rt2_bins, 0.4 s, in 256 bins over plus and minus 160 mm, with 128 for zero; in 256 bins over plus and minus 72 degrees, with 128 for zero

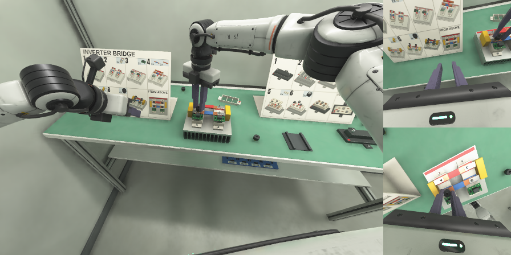R 595 -110 112, 0 0 -100, -77 -63 0, 23. L 548 143 149, 62 -18 -77, -29 -96 0, 32. Base. Camera 148 -12 472, 67 -10 -73, -15 -99 0

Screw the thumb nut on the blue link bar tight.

0 128 128 128 128 128 59 229 128 128 128 128 128 128 192 128 128 128
